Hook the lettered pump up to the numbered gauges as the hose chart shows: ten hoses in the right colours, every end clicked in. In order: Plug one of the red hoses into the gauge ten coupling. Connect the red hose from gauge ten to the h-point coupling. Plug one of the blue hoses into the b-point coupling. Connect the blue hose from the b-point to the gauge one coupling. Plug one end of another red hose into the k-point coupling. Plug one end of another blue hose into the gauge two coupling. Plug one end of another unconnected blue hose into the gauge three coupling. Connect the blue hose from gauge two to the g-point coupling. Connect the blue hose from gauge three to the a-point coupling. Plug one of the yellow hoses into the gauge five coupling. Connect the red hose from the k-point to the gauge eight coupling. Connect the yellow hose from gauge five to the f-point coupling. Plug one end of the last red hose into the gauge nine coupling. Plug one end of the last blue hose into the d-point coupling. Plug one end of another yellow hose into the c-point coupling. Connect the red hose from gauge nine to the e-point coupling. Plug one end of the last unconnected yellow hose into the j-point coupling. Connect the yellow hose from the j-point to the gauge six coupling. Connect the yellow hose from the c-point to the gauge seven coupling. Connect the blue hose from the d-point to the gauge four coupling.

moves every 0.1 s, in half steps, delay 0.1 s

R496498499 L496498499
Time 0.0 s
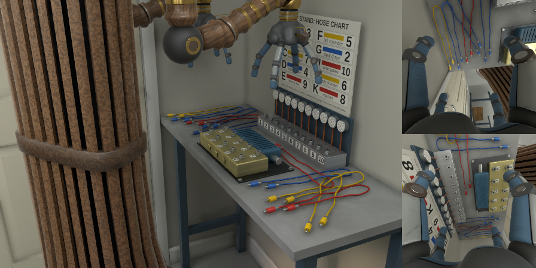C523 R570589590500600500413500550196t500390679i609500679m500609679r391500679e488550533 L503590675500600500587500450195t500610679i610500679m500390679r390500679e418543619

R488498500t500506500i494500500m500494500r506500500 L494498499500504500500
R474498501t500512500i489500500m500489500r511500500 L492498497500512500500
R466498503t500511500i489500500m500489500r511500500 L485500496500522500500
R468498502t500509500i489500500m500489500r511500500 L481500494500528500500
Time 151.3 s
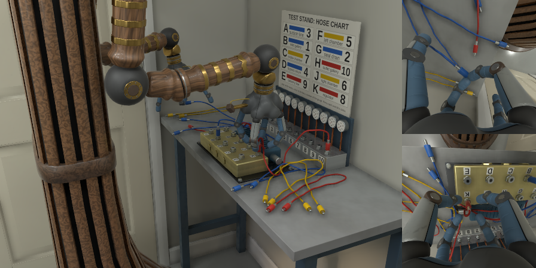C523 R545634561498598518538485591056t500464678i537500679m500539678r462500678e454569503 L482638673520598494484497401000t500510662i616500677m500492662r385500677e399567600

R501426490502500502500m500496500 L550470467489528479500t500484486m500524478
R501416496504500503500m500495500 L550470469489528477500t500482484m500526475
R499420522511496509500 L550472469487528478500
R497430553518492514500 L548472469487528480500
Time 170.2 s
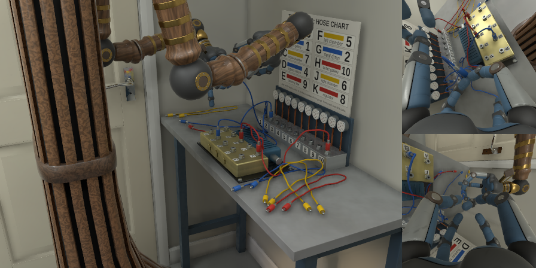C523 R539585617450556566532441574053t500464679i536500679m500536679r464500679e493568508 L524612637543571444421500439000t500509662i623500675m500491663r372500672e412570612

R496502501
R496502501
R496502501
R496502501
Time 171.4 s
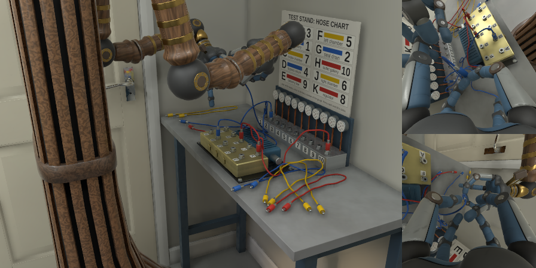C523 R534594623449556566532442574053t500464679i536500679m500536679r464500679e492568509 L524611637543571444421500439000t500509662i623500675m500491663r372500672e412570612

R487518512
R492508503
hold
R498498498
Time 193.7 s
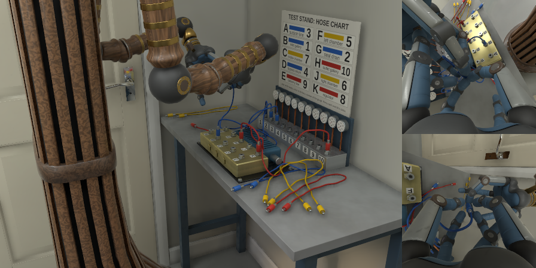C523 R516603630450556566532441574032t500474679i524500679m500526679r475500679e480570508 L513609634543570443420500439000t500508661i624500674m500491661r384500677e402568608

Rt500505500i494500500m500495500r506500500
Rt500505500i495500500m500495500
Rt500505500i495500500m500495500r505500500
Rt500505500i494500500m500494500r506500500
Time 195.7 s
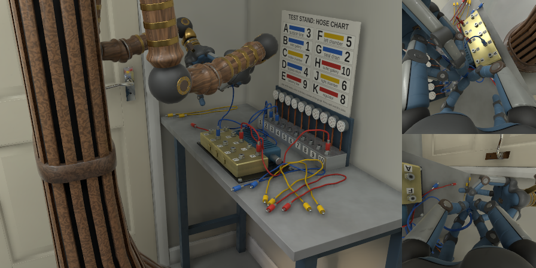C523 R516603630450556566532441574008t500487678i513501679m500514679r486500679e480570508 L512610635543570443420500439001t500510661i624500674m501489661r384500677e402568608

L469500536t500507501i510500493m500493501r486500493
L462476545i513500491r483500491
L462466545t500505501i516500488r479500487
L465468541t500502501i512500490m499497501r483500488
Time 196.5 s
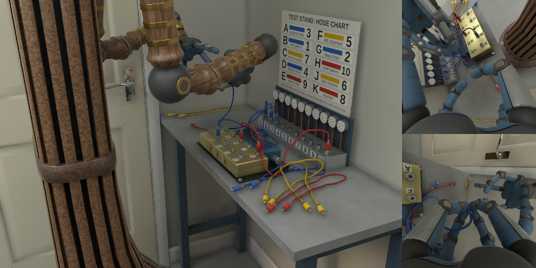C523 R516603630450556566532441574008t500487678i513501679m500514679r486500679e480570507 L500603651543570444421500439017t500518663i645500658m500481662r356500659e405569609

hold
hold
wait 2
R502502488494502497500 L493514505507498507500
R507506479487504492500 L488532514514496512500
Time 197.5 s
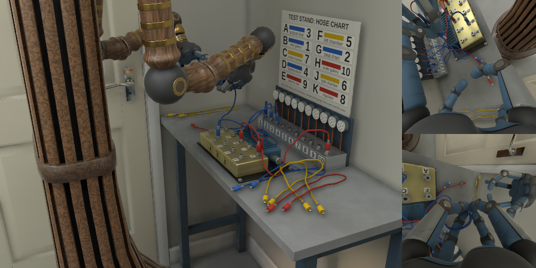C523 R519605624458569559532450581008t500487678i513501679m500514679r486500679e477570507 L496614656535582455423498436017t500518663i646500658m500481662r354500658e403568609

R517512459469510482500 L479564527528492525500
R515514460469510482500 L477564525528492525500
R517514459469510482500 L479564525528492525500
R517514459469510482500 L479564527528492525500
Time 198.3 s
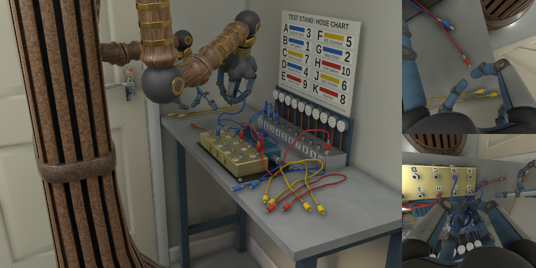C523 R527613606486596525536481591008t500487678i513501679m500514679r486500679e476570507 L486644670505600493431499428017t500518663i646500658m500481662r354500658e401568611

R501562492485504490500 L493520505509496507500
R494566503 L498510498
R494554503
R498536498 L500500498
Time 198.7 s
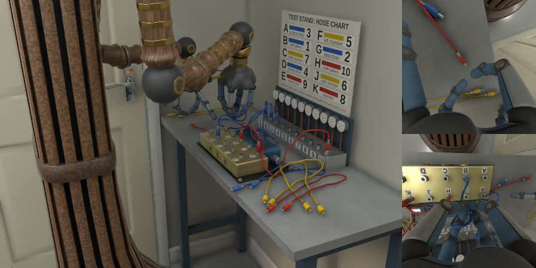C523 R528626603493599513538490592008t500487678i513501679m500514679r486500679e476570507 L485649672500600500433500426017t500518663i646500658m500481662r354500658e401568611

R500520498
R500510498
hold
hold
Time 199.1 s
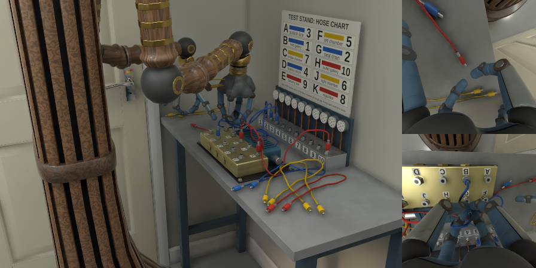C523 R528632604494599514538490592008t500487678i513501679m500514679r486500679e475570507 L485649672500600500433500426017t500518663i646500658m500481662r354500658e401568611

hold
R497508496502500502500 L501502496500510500500
R497516496 L503506494498518502500
R497516496 L505508491499526504500
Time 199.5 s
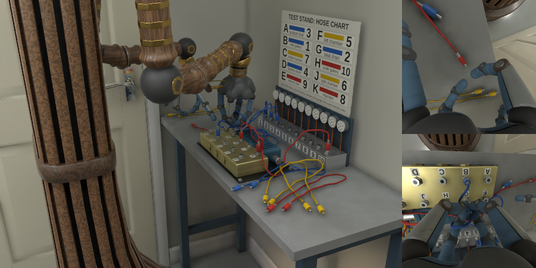C523 R528634604493599514538489592008t500487678i513501679m500514679r486500679e475570507 L485650672500600500429500430017t500518663i646500658m500481662r354500658e401568611

R500514498 L507512491499532504500
R500512498 L507514491497534504500
R498510498 L509514491497534504500
L507514493498532502500
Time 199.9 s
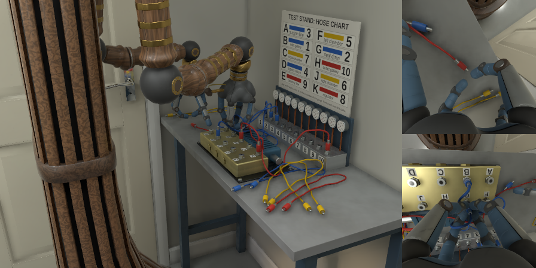C523 R528636604493599515538489592008t500487678i513501679m500514679r486500679e475570507 L487653670496600498414495449017t500518663i646500658m500481662r354500658e404568613

L507514493498528502500
L503518494498518502500
L501522496500510502500
L497526496
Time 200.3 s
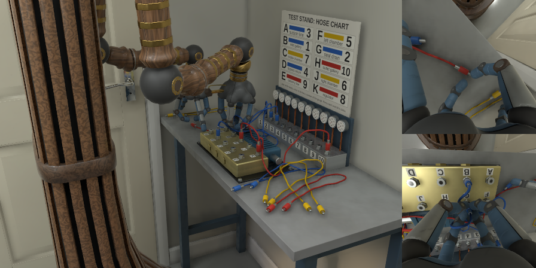C523 R528637604493599514538489592008t500487678i513501679m500514679r486500679e475570507 L488657669494600497406493465017t500518663i646500658m500481662r354500658e407569614

L497524496500502500500
L497514496
hold
Lm501500501
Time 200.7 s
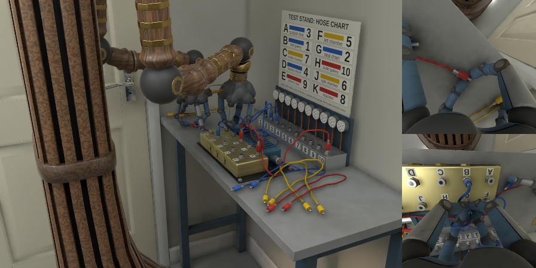C523 R528637604493599514538489592008t500487678i513501679m500514679r486500679e475570507 L488662669493600498406493467017t500518663i646500658m499482662r354500658e408569615

hold
R498504498 Lt500497500m501501501
R498508498 Lt500495500m500504501
R497512496 Lt500495500
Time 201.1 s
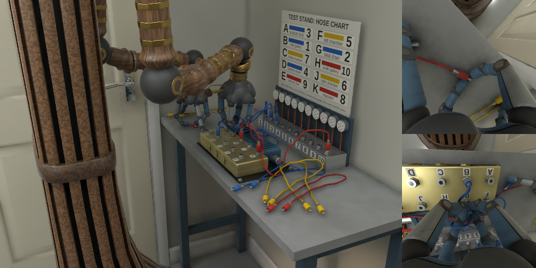C523 R528637604493599515538489592008t500487678i513501679m500514679r486500679e475570507 L488662669493600498406493467015t500517663i646500658m500482662r354500658e407569615

R497512496 Lt500495500m500504501
R496514499 Lt500495500m500505500
R496518499 Lt500497498m500505497
R498516498 Lt500490492i495500504m500516488r503500503
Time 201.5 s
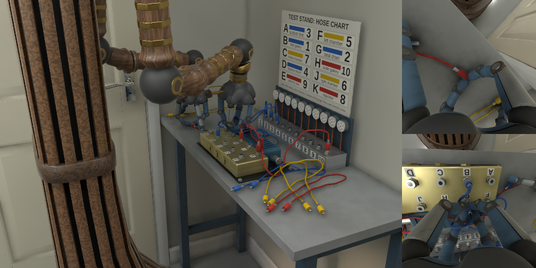C523 R528638604493599515538489592008t500487678i513501679m500514679r486500679e475570507 L488662669493600498406493467004t500511663i646500658m500488663r354500658e407569615

Lt500483485i493500506m500525478r507500506
Lt500482484i492500506m500526476r509500508
Lt500484486i492500506m500523479
Li492500506m500524478r509500507
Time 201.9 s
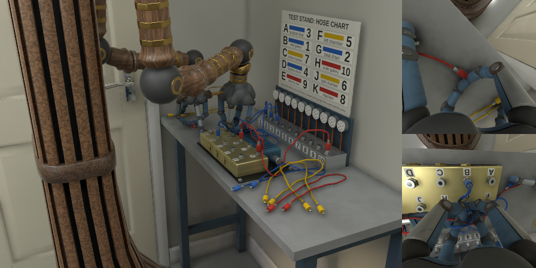C523 R528638604493599515538489592008t500487678i513501679m500514679r486500678e475570507 L488661669493600498406493467000t500508661i639500664m500490661r357500661e408569615

Lt500484486i492500506m500525477r511500508
R496508499 Lr511500508
R496504499 L500502498
R496498499 L500496498i492500505r508500506
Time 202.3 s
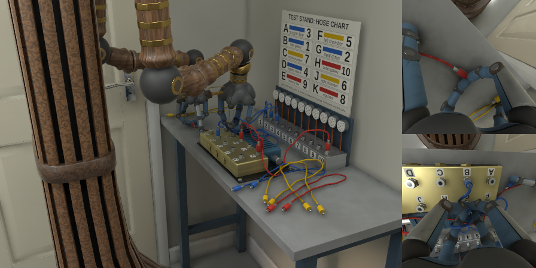C523 R528638604493599515538489592008t500487678i513501679m500514679r486500679e475570507 L488661669493600499406493467000t500508661i636501666m500491661r363500665e407569615

R496494499 L499490496
L497478494i492499505r506499504
L495468493498498498500i492499505
L490464485497492496500t500485487i492500505m500523479
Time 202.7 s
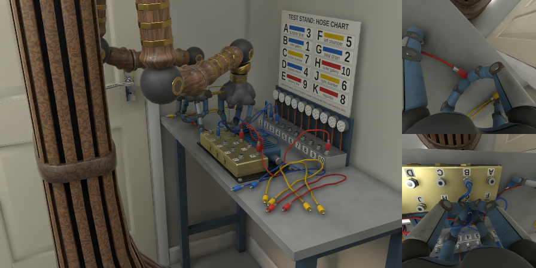C523 R528638604493599514538489592008t500486678i513501679m500514679r486500679e475570507 L488657669493600499406493467000t500508661i628500671m500491661r373500672e406569614

L485470478497486496500t500488490i491500505m500519484r498500499
L480482474497478496500t500492493i491500504m500514489r498500499e467494496
L478496471497472494500t500490492i495500503m500516487r496500498
L477502467497468492500t500488491i496500501m501518485r497500498
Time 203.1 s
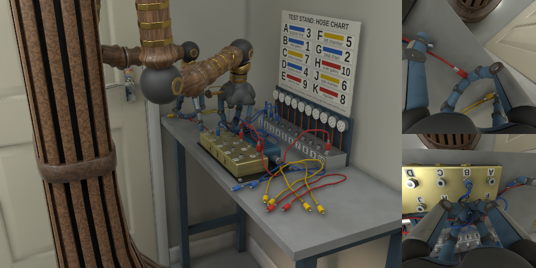C523 R528638604493599514538489592008t500486678i513501679m500514679r486500679e475570507 L485652664496600497411495454000t500508661i618500676m499491661r375500673e400568613

L475502467497466492500t500487489m501521482
L475502465497468492500t500485487i499500500m501523479r497500498
L477502465497468492500t500484485m500525476
L480502468497470494500
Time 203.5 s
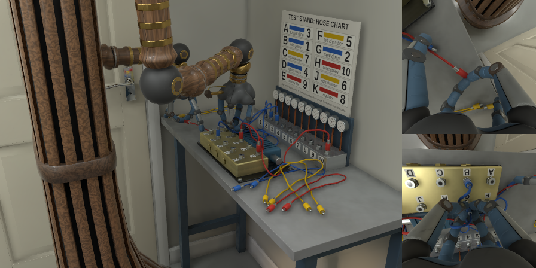C523 R528638604493599514538489592008t500486678i513501679m500514679r486500679e475570507 L480653657503600495425499433000t500508661i615500677m500490661r374500673e390565609

L480504472497474494500
L488512473500486498500
L497520478502500502500
L506524483504512503500t500485486i499500500m500524478
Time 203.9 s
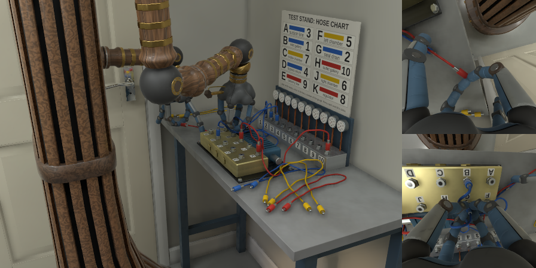C523 R528638604493599514538489592008t500486678i513501679m500514679r486500679e475570507 L477655651506600495436500423000t500508661i616500677m500490661r374500673e384563604

L511524490505518505500t500488490i496500501m500519484r499500499
L514518496504518503500t500492493i494500502m500514489r500501500
L516512500502516502500t500492494i498500501m500513490r499500499
L512510498500514500500t500490492i501500500m500516487r496500497
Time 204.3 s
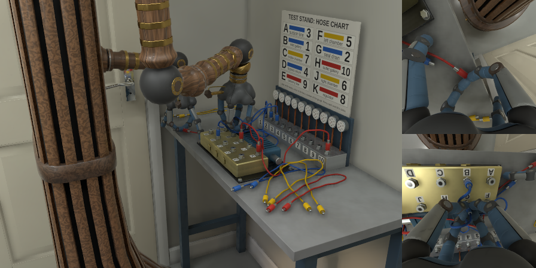C523 R528638604493599514538489592008t500486678i513501679m500514679r486500679e475570507 L480660650503600497427500431000t500508662i612500678m500490662r377500675e387564607

L510512497502512502500t500489490i503500499m500518484r495500497
L506510497t500487488m500521481
L503510496t500485486i504501499m500523478
Lt500484484m500525475
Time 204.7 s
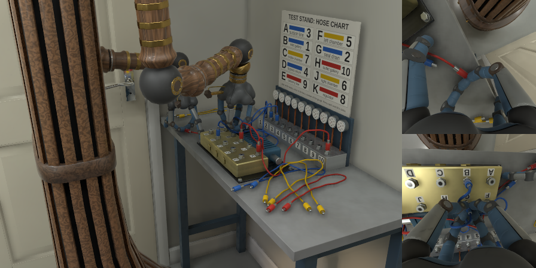C523 R528638604493599514538489592008t500486678i513501679m500514679r486500679e475570507 L481660651505600495424500435000t500508662i612500678m500490662r374503673e388564608

Lt500484485
Rt500528479i457499465m500460466 Lt500487489i503500499m500520482r498498499
R498496498t500517487i471499477m500472478r529500478 Lt500496497i501500499m500508495r500499500
R498498498t500495497i499499493m500499493r502500494 L501506496t500501500i500500499m500499500r501500500
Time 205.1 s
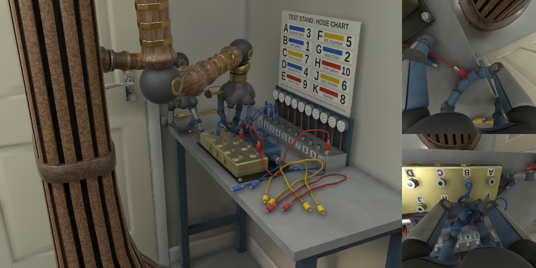C523 R528638604493599514538489592008t500486678i513501679m500514679r486500679e475570507 L481660651505600494424500435000t500508662i611500679m500490662r372503672e388564608

Rt500481501i520499500m500519500r481500500 L501504496t500502500i501500500
Rt500478502i524500501m500523501r477500501 Li500500501m500498500r500499500
R499484496t500478502i524500503m500524503r476500502 L501502494t500502500i499500501m500497500r498499499
R499472496t500485501i511500502m500511502r482500502 L501500494t500506500i510500496m500494500r494497496
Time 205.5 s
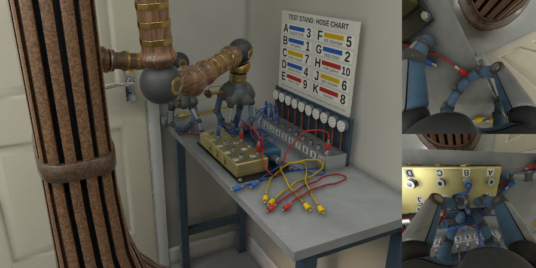C523 R528638604493599514538489592043t500468679i531500678m500530678r470500678e475570507 L481660651504600495424500436001t500510662i612500678m500489662r375505674e388564608

R503456494i502500500m500503501r488500501 L501492494t500508501i517500492m500493501r485496490
R505440489m500499501 L501478496i523500488r479495483
R504424485502500502500t500499500i498500500m500498500 L504460501i520500487m500496501r482495485
R502412486504498503500t500504500r504500500 L504450503i517500488m500499500r493498494
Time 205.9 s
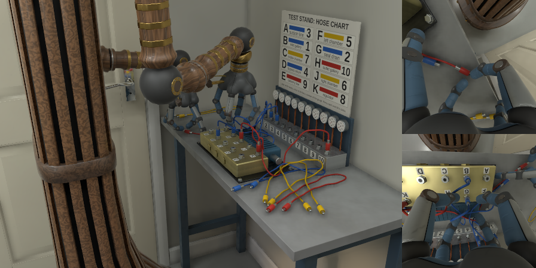C523 R529626602493599515538489592061t500457679i537500679m500537679r456500679e475570507 L482657651503600497423500436016t500518663i629500670m500482663r362500664e388564608

R500410488513496508500t500506500r508500500 L512452498502490502500t500501500i512500491r494500495
R499414490522492513500t500506500r508500500 L523462489504478499500
R497424492526490517500t500504500 L532480482506470499500i504500497r495501496
R497434496529490518500 L535494475506468499500i503500498r497501497
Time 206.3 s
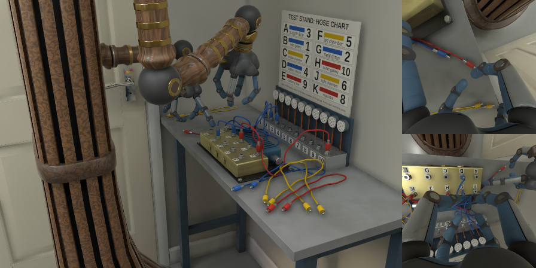C523 R528607601486595527535479591054t500463679i536500679m500536679r463500679e474570506 L486648650503600499431502428017t500519663i643500659m499481663r356500660e389564607

R497440496529490518500 L533500475506468499500
R497442496531490518500 L529502476506468499500
R496442497531490518500 L526500480506474499500r499500499
R494442497531488518500 L518500485504482499500
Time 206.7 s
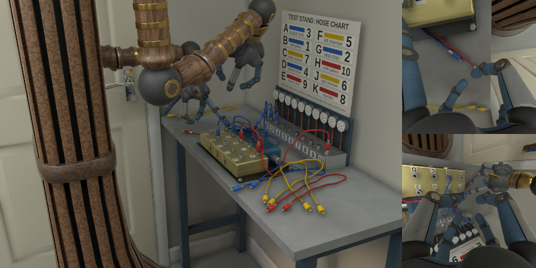C523 R527593601472584546532464587052t500464679i536500679m500536679r464500679e474570505 L493648645503600505451506413018t500519663i646500658m499481663r355500658e393566605

R494442499531488520500 L509504491502490500500
R494442499529490520500 L503506496
R496446499526490517500 L500502498500498498500
R496454499524492515500
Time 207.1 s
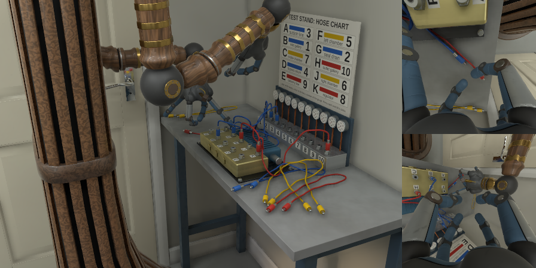C523 R526580601457568560531449580052t500464679i536500679m500536679r464500679e475570504 L495649644503600506457507410018t500519663i646500658m500481663r355500658e395566605

R498466498520494511500 L498500500500500500500
R498476498515494508500
R498486500
hold
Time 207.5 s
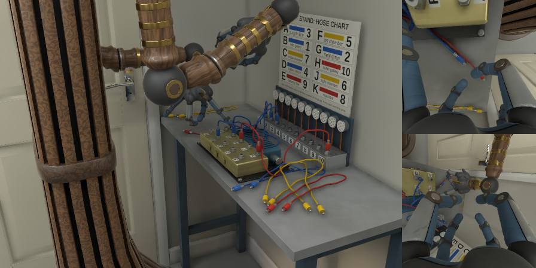C523 R525573602450557566531441575052t500464679i536500679m500536679r464500679e477570504 L495649644503600506457507410018t500519663i646500658m499481663r354500658e395566605

R498500498500500502500
L498498498
L498500498
R498498498 L499506506498494498500
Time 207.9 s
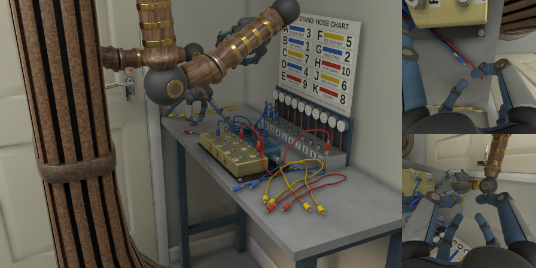C523 R525573602450556566532441574052t500464679i536500679m500536679r464500679e477570504 L495649644503600506457507410018t500519663i646500658m500481663r354500658e395566605

L500514514493486495500
L501520520491480493500
L503524524491478493500
L501528520491480495500
